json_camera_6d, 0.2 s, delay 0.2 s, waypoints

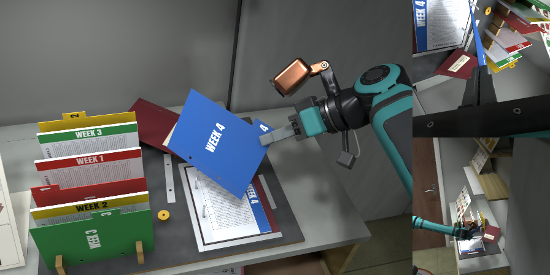R 119 3 783, -79 32 52, -52 11 -85, 1. Base. Camera 1572, 5 -70 -71
{"arm": {"position": [0.119, 0.003, 0.783], "rotation": [0.332, 0.940, -0.080, -0.519, 0.111, -0.848], "gripper": 0.001}, "base": [0.000, 0.000, 0.000]}

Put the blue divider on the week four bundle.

{"arm": {"position": [0.140, 0.061, 0.787], "rotation": [-0.156, 0.912, -0.378, -0.402, -0.408, -0.820], "gripper": 0.000}, "base": [0.000, 0.001, 0.000]}
